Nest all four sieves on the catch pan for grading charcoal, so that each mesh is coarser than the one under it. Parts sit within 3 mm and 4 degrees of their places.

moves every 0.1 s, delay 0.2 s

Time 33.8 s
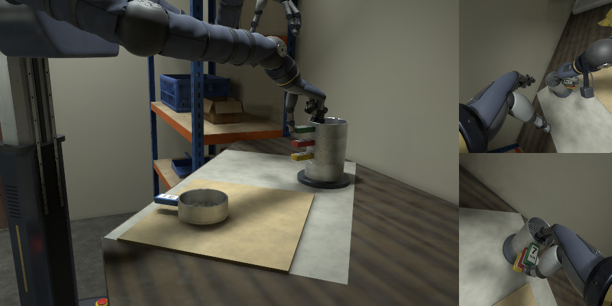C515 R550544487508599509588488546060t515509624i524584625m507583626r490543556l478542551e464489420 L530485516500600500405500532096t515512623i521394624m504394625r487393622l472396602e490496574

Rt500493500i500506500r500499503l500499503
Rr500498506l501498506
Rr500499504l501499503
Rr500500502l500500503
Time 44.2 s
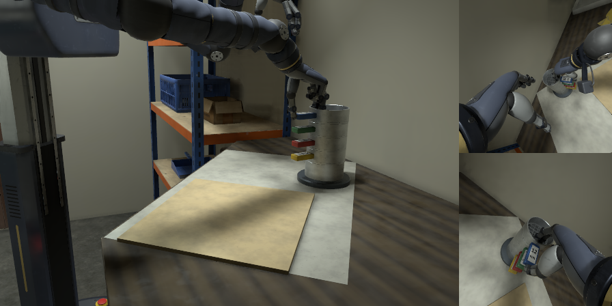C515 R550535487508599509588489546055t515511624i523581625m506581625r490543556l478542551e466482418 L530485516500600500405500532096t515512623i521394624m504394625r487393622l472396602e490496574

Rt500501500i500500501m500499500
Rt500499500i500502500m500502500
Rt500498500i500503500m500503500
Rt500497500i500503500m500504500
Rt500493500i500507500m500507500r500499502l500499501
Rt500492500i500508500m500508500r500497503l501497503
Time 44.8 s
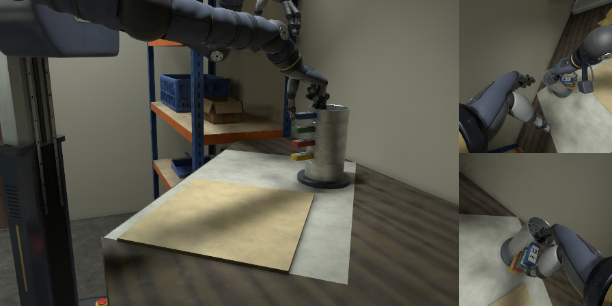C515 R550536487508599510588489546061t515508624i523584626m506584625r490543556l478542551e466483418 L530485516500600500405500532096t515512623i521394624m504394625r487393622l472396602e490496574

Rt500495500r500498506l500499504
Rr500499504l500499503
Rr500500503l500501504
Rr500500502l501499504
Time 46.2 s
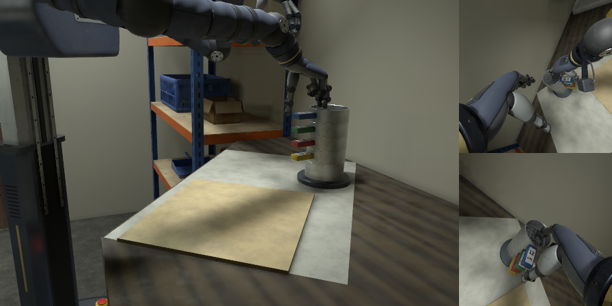C515 R550530487508599510588488546096t515491624i523601626m506603625r490540566l479539560e466480416 L531485516500600500405500532096t515512623i521394624m504394625r487393622l472396602e490496574

R459485479
R458491478
R465495482
R475498488
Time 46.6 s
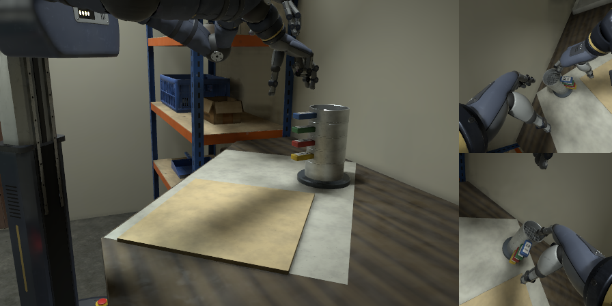C515 R537519480509599509588488546096t515490624i524604625m506604625r490540566l479539560e462476401 L531485516500600500405500532096t515512623i521394624m504394625r487393622l472396602e490496574

R485499494
hold
hold
R500500500
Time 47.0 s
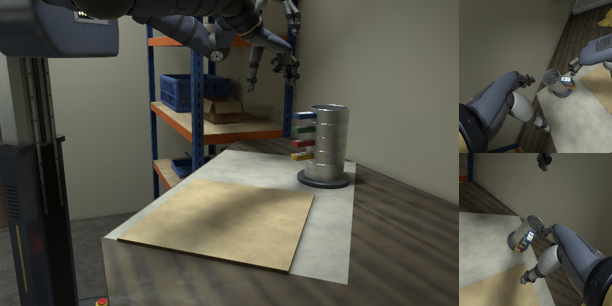C515 R526517474509599510588488546096t515490624i524604625m506604625r490540566l479539560e456476391 L530485516500600500405500532096t515512623i521394624m504394625r487393622l472396602e490496574

hold
hold
hold
hold
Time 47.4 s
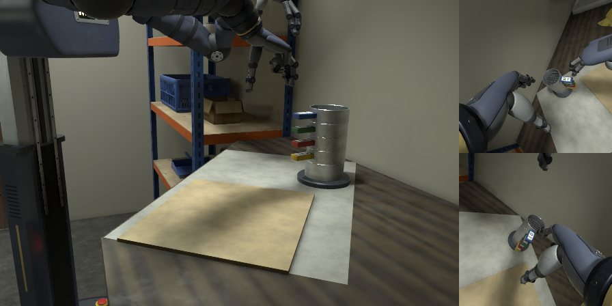C515 R526517474508599510588488546096t515490624i524604625m506604625r490540566l479539560e456476391 L531485516500600500405500532096t515512623i521394624m504394625r487393622l472396602e490496574

hold
hold
hold
hold
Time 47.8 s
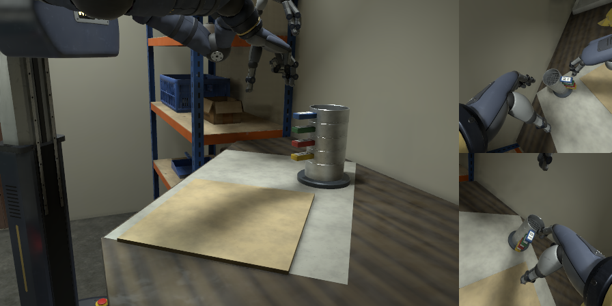C515 R526517474508599510588488546096t515490624i524604625m506604625r490540566l479539560e456476391 L531485516500600500405500532096t515512623i521394624m504394625r487393622l472396602e490496574

hold
hold
hold
hold
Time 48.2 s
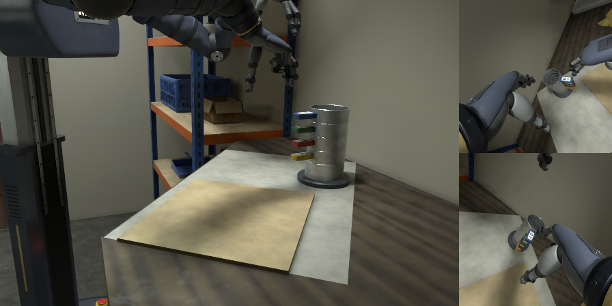C515 R526517474508599510588488546096t515490624i524604625m506604625r490540566l479539560e456476391 L531485516500600500405500532096t515512623i521394624m504394625r487393622l472396602e490496574

done
